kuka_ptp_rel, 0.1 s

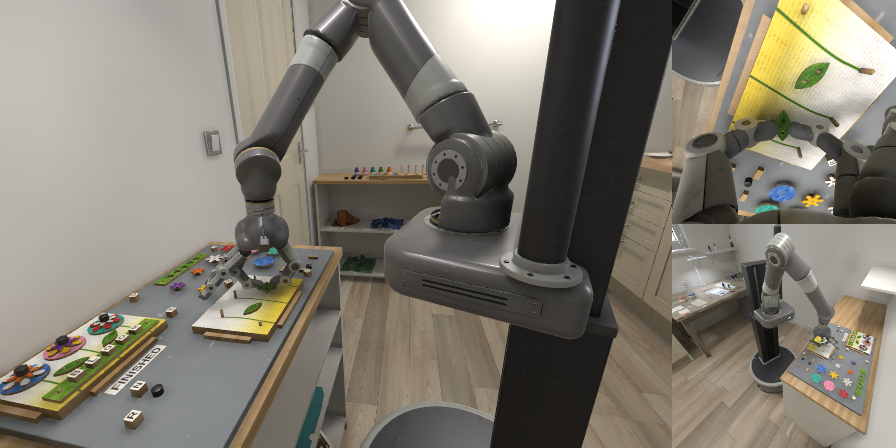R joints 22 33 50 130 -56 39 8, 443 165 48, 4 4 -100, 71 71 5, 13, tips 0 -20 158, 30 126 156, 0 16 160, -30 124 157. Torso joints 725. Base. Camera -38 593 401, 52 -79 -32, -84 -54 -5

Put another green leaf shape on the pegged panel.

PTP_REL {A1 -0.33, A2 0.20, A3 -0.38, A4 0.00, A5 -0.25, A6 -0.26, A7 0.34}
GRIP(0.0)
